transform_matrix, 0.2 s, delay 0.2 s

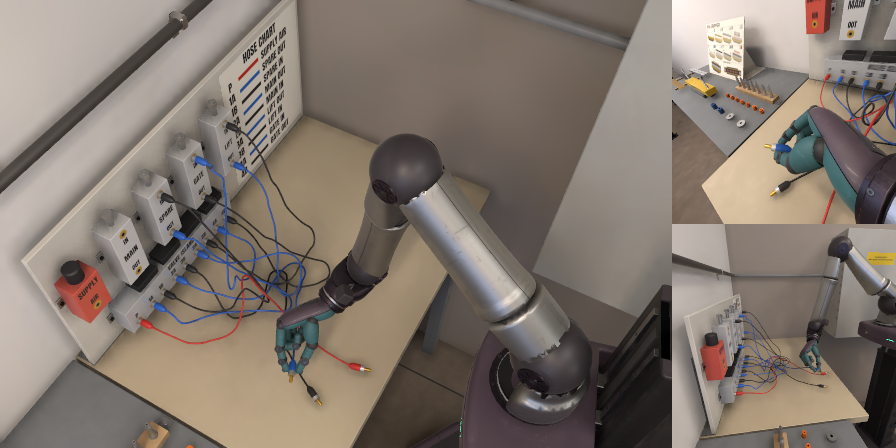R 469 10 108, -7 72 -69, 100 10 0, 2, tips 14 35 125, 16 59 126, 7 45 65, -10 42 58, -22 41 52. Base. Camera 245 507 1280, 16 -57 -80, -96 -27 0
matrix: -0.069 0.995 -0.071 0.469 0.690 0.099 0.717 0.010 0.721 0.001 -0.693 0.108; gripper: 0.002; thumb: 0.014 0.035 0.125; index: 0.016 0.059 0.126; middle: 0.007 0.045 0.065; ring: -0.010 0.042 0.058; little: -0.022 0.041 0.052
base: 0.000 0.000 0.000

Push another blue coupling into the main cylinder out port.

matrix: 0.190 0.958 0.213 0.497 0.627 -0.285 0.725 0.009 0.755 -0.004 -0.655 0.141; gripper: 0.000; thumb: 0.015 0.044 0.122; index: 0.017 0.050 0.123; middle: 0.007 0.044 0.065; little: -0.021 0.041 0.052
